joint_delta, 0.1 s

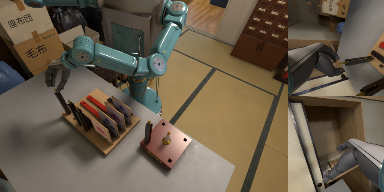R joints 96 57 -42 131 33 -104 113, 525 -292 480, 85 26 -45, 44 -83 36, 96, tips 15 -12 123, 21 106 124, 4 106 125. L joints 77 6 -47 77 64 -70 -62, 614 -63 206, 60 -14 -79, 23 97 0, 32, tips 15 -23 124, 23 -70 125, 7 -70 125. Torso joints 264. Base. Camera 868 434 690, -59 -26 -77, -43 90 3

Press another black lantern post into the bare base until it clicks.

L472505491503490522489496t500497500i501501500m500501500
